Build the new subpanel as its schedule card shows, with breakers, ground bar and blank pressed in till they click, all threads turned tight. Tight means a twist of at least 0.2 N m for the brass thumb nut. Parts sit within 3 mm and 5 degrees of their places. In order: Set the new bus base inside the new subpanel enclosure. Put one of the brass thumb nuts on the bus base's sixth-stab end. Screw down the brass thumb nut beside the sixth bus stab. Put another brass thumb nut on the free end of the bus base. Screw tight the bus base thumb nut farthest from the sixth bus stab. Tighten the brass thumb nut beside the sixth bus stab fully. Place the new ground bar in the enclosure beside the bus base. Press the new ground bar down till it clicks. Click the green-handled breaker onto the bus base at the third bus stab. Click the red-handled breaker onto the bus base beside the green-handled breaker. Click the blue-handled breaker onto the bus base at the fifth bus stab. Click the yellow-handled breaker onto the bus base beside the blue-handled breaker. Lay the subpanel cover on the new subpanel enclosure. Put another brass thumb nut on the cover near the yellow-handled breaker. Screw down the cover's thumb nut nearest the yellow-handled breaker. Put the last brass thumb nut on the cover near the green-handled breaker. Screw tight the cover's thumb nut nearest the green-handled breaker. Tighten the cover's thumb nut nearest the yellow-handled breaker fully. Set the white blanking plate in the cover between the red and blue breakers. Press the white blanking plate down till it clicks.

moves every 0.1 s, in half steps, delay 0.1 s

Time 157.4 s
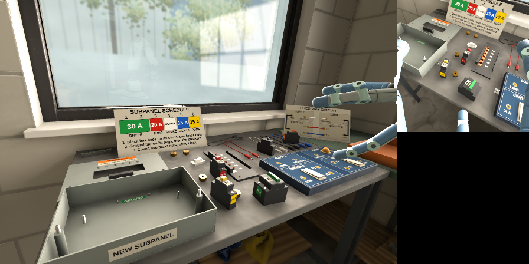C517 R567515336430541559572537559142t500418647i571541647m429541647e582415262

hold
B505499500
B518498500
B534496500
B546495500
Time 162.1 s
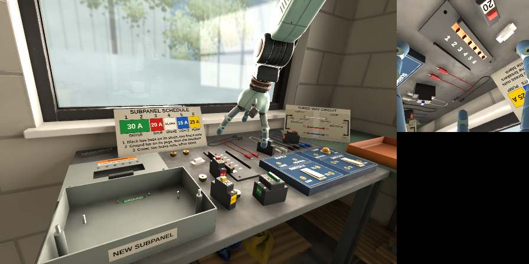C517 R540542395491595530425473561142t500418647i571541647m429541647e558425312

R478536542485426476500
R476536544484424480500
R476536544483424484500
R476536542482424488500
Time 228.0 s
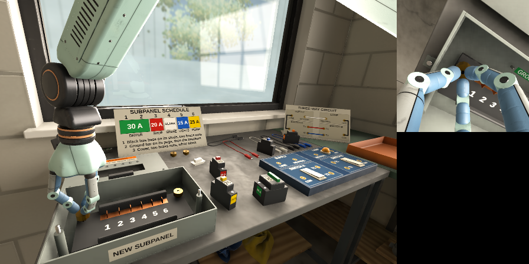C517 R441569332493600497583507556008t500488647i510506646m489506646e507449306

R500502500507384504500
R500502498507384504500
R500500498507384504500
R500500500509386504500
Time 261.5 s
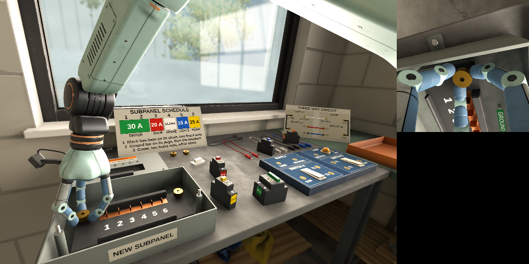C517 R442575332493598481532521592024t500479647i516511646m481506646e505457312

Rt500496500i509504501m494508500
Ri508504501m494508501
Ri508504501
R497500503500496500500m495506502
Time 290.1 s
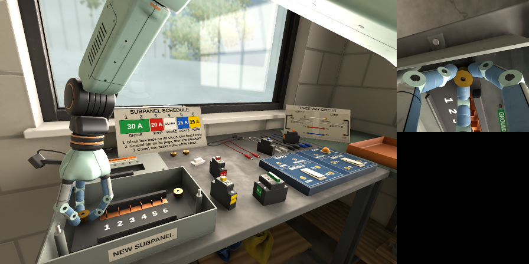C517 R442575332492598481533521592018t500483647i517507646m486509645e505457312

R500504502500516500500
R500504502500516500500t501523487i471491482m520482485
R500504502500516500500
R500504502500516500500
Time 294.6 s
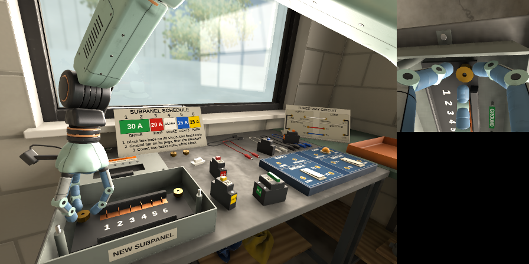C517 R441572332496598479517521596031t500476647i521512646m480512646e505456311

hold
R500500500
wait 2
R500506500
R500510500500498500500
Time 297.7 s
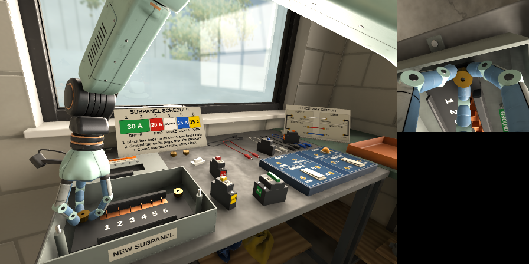C517 R442575332492598481537521591018t500483646i516505646m486510645e505457312

R500504502500518500500i470492482m522482484
R500504500498518502500
R500504500498518502500i470494483m521481485
R500504502498518502500i469495483m520479485
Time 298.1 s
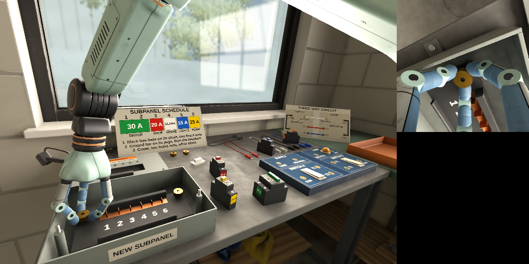C517 R442575332489598482548521585018t500483646i517504646m487511645e506455312

R500504502498520502500i468496482
R500504500497520503500
R500504500495520503500t501520489i468498482m518477485
R500504500496520501500
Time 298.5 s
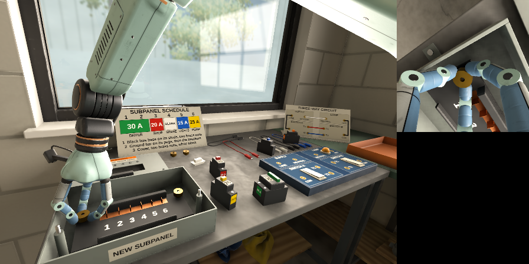C517 R442575332485597482559523578018t500483646i517503646m488512645e507454312

R500504500498518502500t501520489i467500482m517475485
Rt501520489i466501482m516474485
hold
Rt501520489i465503482m515472486
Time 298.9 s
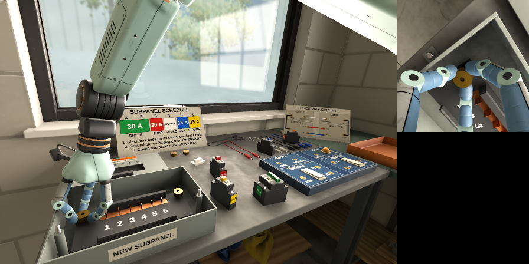C517 R442575332483597482565524572018t500483646i517502646m489512644e507453312

hold
Rt501520488i465504481m514471485
Rt501520489
R498504500500498500500t501516492i472501487m514478489
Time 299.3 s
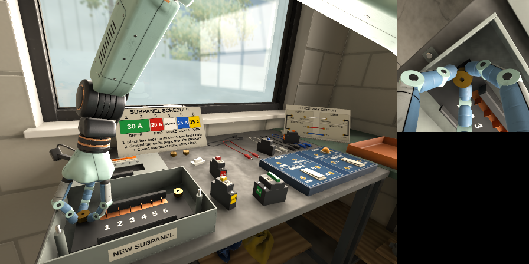C517 R442575332483597482565524572018t500483646i516503646m487511645e507453312

R498502500502474500500t500505498i492499497m505493498
R498502500504446499500t500499500i501500500m500501500
R496502499503438497500t500497500i503501500m499502500
R496502499503444497500t500500499i500499499m502501499
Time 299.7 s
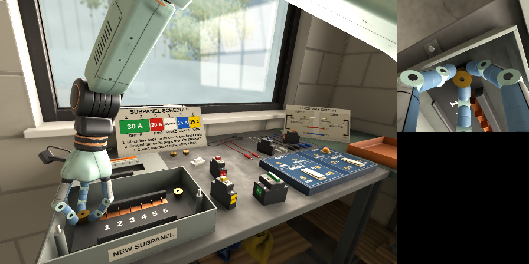C517 R442575332489598481544522587021t500481647i518504646m485511645e506455312

R498502500502466500500t500499499i501500499m501502499
R500502502500488500500t500494500i507505500m496505500
Rt500493501i507508500m494505501
Ri504508501m492504502
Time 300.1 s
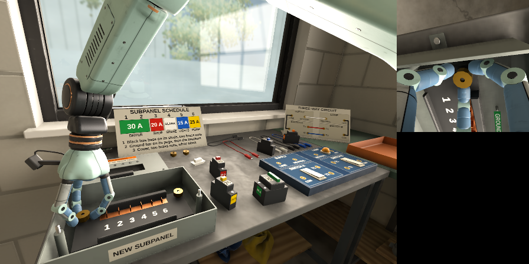C517 R441575332494598480526521594029t500477646i522506646m482512645e504457312

R500500500i503507501m491503502
R500498502t500499500i503507501m490503503
R500482502i503507501m491503503
R500462502m492503502
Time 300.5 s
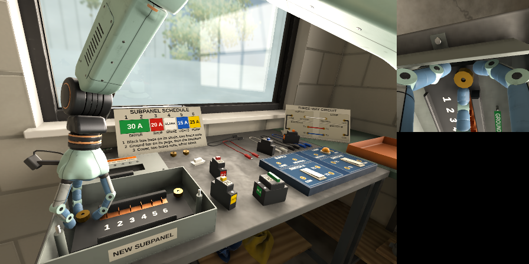C517 R441574331494598480526521594038t500473647i523512646m476515646e504457312

R502440500i502503500m500499500
R502426500i499498500m504498499
R500436500m505497499
R500454500
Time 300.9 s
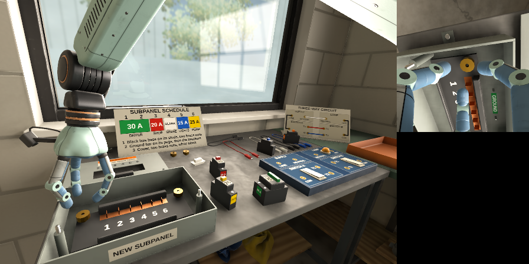C517 R441561332494598480526521594041t500473647i525515647m474515647e508451310

R500476500m502499500
hold
hold
hold
R509500504503476505500t500512500i489493500m511494500
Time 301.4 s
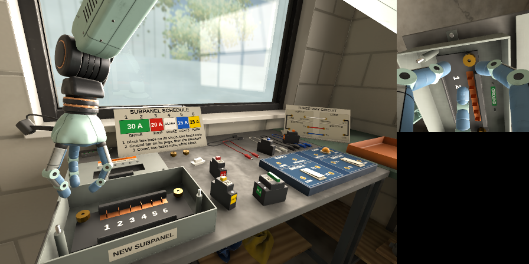C517 R441556332494598480526521594038t500473647i524514647m476513647e510448309

R523500509506450510500
R530500513508436510500t500513500i489493500m511494500
R533502516508428510500t500503499i495497498m505497498
R533502516508424510500t500508496i489493494m511494494
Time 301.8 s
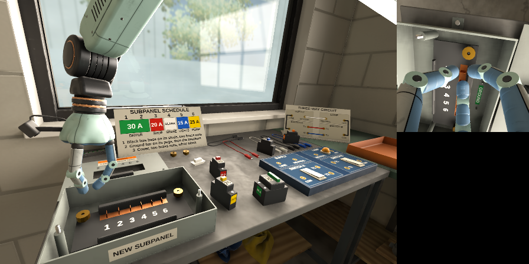C517 R446556334495598483487517598013t500486647i513507647m487508647e512446309

R533500516508426510500t500504499i495497498m505497498
R533500516506426510500t500509497i490494495m510494495
R533500516506424508500t500512494i486492491m514492491
R533502518506422508500t500497501i503502502m496502502
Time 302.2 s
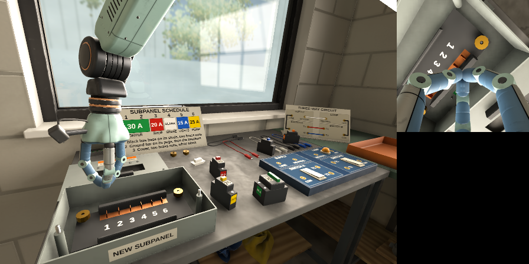C517 R454556338497599485436509576000t500492645i506503644m494503644e515443309

R533502516506424508500t500499501i500501501m499501501
R533500516506424508500t500496502i504503503m496503503
R534500514507424506500t500502499i497499499m502499499
R533502516505426503500t500499501i502501501m499501501
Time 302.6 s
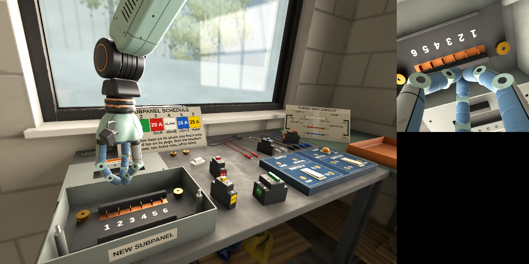C517 R461557341498599489404502529004t500490646i508505646m491505646e519440310

R533500516505424503500
R533500516505424503500
R533500516503422503500
R533502516503424503500
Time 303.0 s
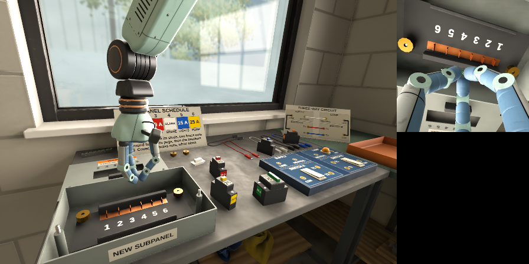C517 R469557345501600493404499472005t500489647i509505646m491505646e522438310

R533502516503424503500
R534500514504424501500
R533500516504424499500
R533500516502424498500
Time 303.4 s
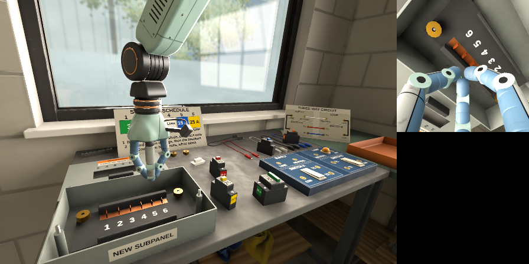C517 R476557348503600497435499424005t500489647i509505646m491505646e525436310

R533500516502424498500
R533502516502424498500
R533502516500424498500
R533502516501422496500
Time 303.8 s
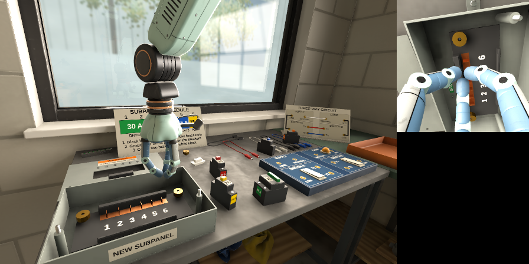C517 R483557352505600500486501401005t500489647i509505646m491505646e528434310

R531500515501426496500
R526500512501438496500
R521500509501454496500
R511500505500474498500
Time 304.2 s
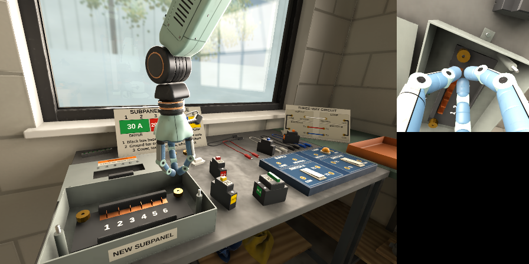C517 R490557355506600503536501407005t500489647i509505646m491505646e531433311

R504500501
hold
hold
R500528500
R500554500
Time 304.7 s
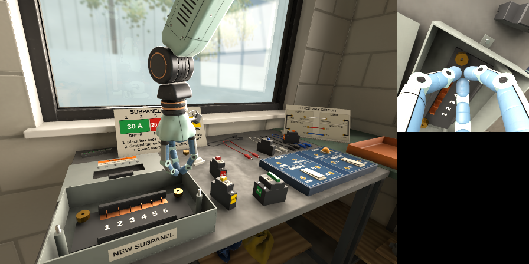C517 R491557355507600504543501410005t500489647i509505646m491505646e532433311

R500562500
R500556500
R500546500
R500536500500508500500
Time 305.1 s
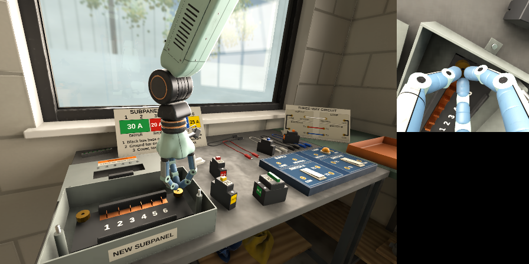C517 R491569355507600504543500410005t500489647i509505646m491505646e527439316

R500528498502546500500m499499501
R500528498506588501500t500498501m498499502
R500526500505610503500t500502499i495499498m501497499
R502526500505612503500t500506497i487496495m506493496
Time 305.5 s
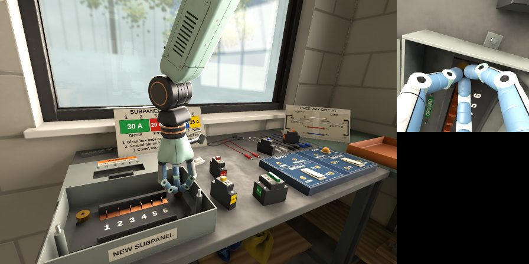C517 R490571355507600505511504401004t500491645i512503645m494507645e526440316

R502524502505612503500t500511494i480494490m512490491
R500524502507614504500t500511494i478495489m514488490
R500522502507614504500
R500520502507614504500
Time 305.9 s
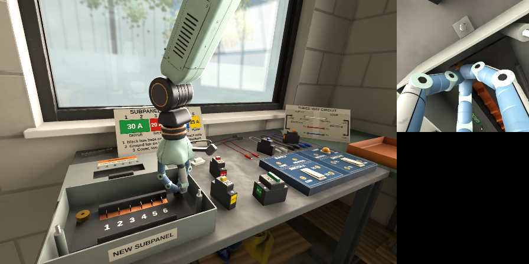C517 R491572355507600504434507426000t500495642i510498643m498506642e526440317

R500520500507612504500
R498520500505606503500
R498520498503568503500
Rt500510495
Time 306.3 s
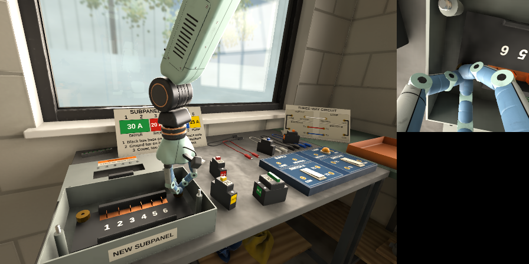C517 R491572356507600504400507497000t500495642i510497642m499506642e526440317

hold
R497520497498502500500
hold
hold
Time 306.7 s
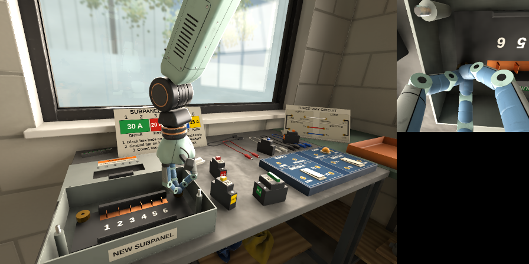C517 R491572356507600504401507509000t500495642i510497642m499506642e526440317

R497498495i482496491m510490492
R497480495t500504498i487499495m504494496
R498480500498508498500t500491501i501507500m491502501
R500488500495514495500t500483503i510512503m482507504
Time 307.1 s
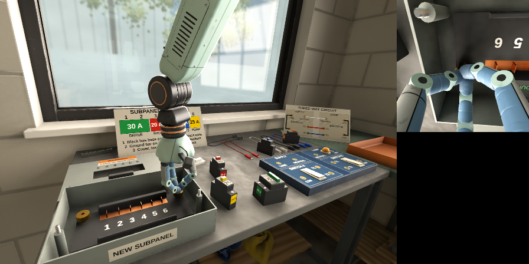C517 R490570355507600503401507509000t500494643i510498644m499506642e526439316

R500498502495516493500t500483503i511513503m482507504
R498500502496518491500i509509502m487505503
R498500502496518491500
R500500500494516490500
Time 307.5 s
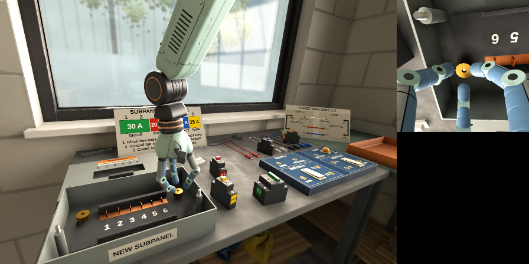C517 R491569355513599499403513520029t500477646i519510646m482512646e525441317

R500502500494516490500m499500500
R500504502496516491500
R498516500
R498528500500504498500
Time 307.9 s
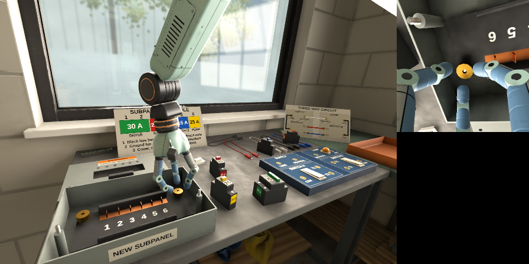C517 R491569356519598493407520532032t500476646i521512646m479512646e523444319

R500526500
R500518500500496500500
R500510500500472500500
R498506500500450500500t500505500i496497500m505498500
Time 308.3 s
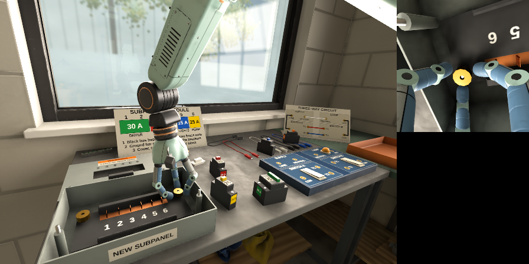C517 R491573355520598494408521532032t500476646i521512646m479511646e521447320

R498504500498460500500t500503500i499499500m502500500
Rt500508497i490494496m510495496
R500500500t500515493i481489490m519490490
Rt500520490i476486485m525486485
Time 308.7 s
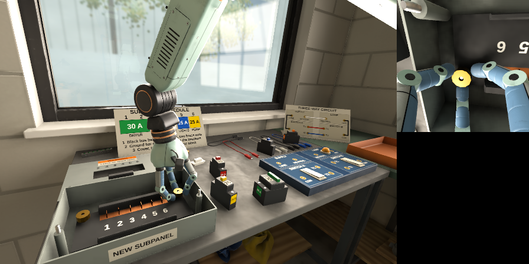C517 R490574355521598498403521509023t500480646i517510645m483509646e520447319

Rm523487485
hold
R500502500500506500500
R500504502500514500500
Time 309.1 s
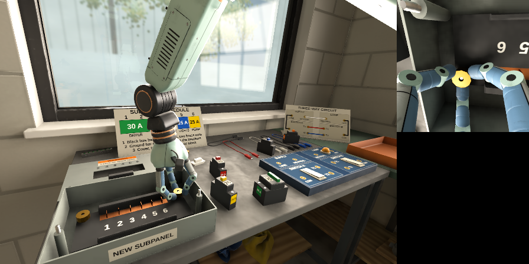C517 R490575355521598498403521509019t500481645i515508644m485508645e520447319

R500504502500518500500i479489487m522487486
R500504500500518500500
R500504500500516500500
R500504500500516500500t500519490m520486487
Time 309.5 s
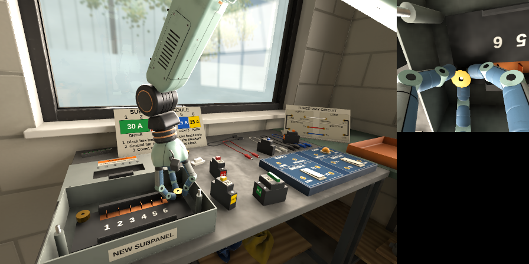C517 R490575355520598496405521521019t500481645i515507644m487509644e520447320

R500504500500518500500
R500504498500518500500i478490487m518485487
R500504498500518500500
R500504498500518500500
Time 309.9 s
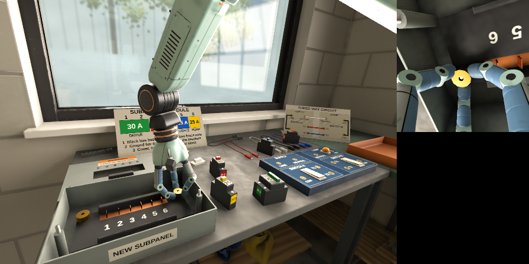C517 R490575356519598493408520533018t500481645i516506644m488510644e521448321

R500504498498518500500i477492486m517483487
R500502498498518498500
R500502498500518498500i476492486m516482487
R500504498500518500500
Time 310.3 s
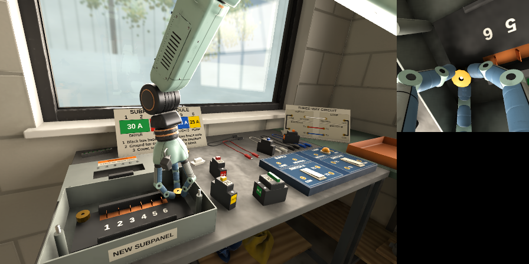C517 R491575356519598491413521545018t500481645i516506644m488510644e521448321

R500504498500518500500
R500502498500520500500i476493487m515481487
R500502498500520500500
R500504498498520500500i475495486m514480487
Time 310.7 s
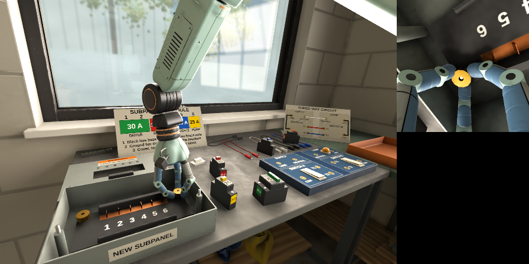C517 R491575356517598489419521556018t500481645i516505644m488510644e521448322

R498502498498518500500
R498502498500518500500i474497486m513478487
R498502498500514500500
Rt501519490i472500487m512476487
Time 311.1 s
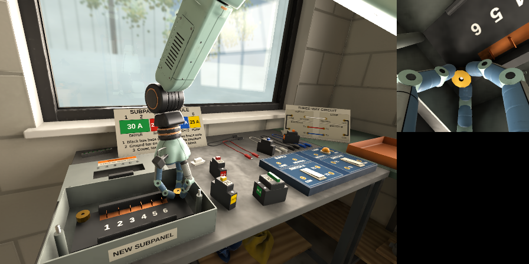C517 R491575356515598487426520564019t500481645i517503644m489511644e522448323

hold
Rt501519490i472502487m511474487
hold
Rt501519490i472503487m511473486
R498502498498502498500t501515493i478499490m511480490
R498502498500484498500t500505498i493500498m504494498
R500500498500466500500t500499500i501500500m499500500
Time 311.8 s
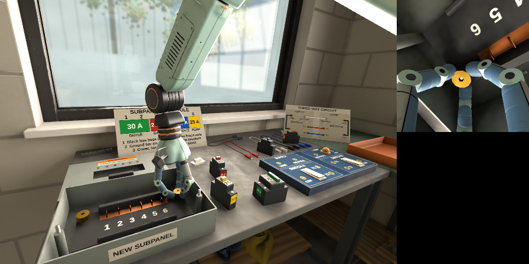C517 R491575356516598487425520563019t500481646i517503644m488511644e522448323

R500500498498462500500t500497500i503501500m497502500
R500500498498464498500t500500499i500498499m500500499
R500500498500478498500t500499500i501499500m499501500
Rt500496500i505504500m494503501
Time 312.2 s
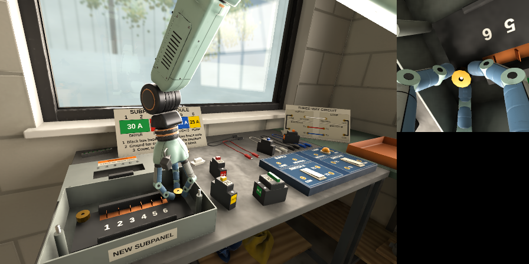C517 R491575356519598491411521541024t500478646i519505645m486512644e521448321

Rt500494501i505507501m491503502
Ri504507502m489503502
Ri502505501m488503502
R499498504i502505501m488504502
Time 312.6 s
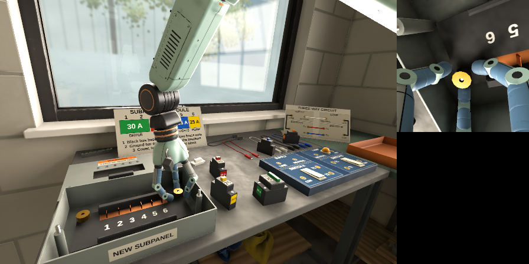C517 R491574355519598492410521538033t500474646i523509645m482512645e521448321

R499482504t500499500i503505501m490504502
R499462504i503505501m491504501
R500440502i501501501m496503501
R502428500m503499500
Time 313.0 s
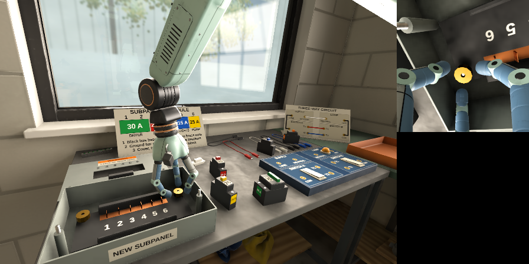C517 R491570356519598492410521538044t500472646i525515646m471515647e522445319

R500436500i499499500m506498499
R500452500
R500476500
hold
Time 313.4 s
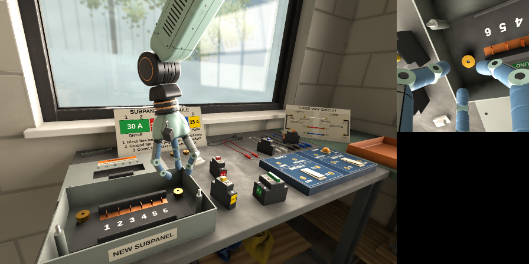C517 R491557356519598492410521538041t500472646i525514647m474514647e527438315

Rm501500500
hold
R500504500t500504500i496498500m504498500
R500530500500496500500t500505498i493496497m506497498
R500558500500492500500t500503500i497498500m503498500
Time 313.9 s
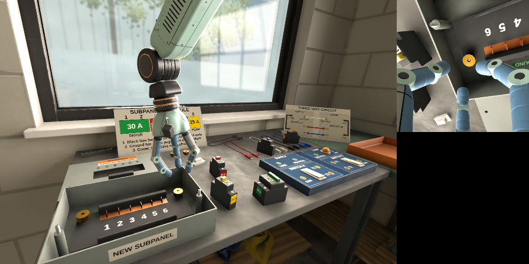C517 R491556356519598492410521538039t500473646i524514647m476514646e527438315

R500566500500492500500t500506498i492495497m508495497
R500556500500494500500t500498501i502501501m499501501
R500540500500496502500t500506498i491495497m509495497
R500528498502498502500t500498502i504502502m497502502
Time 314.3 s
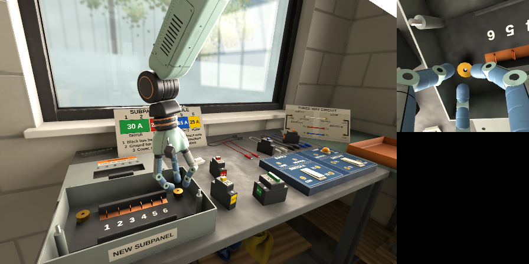C517 R491569356520598493408521534025t500478645i517510645m483510645e523444319

R500520498t500498501
R498516500500496500500m494503502
R498510500500472500500
R498504500500452498500t500505500i496498500m504498500
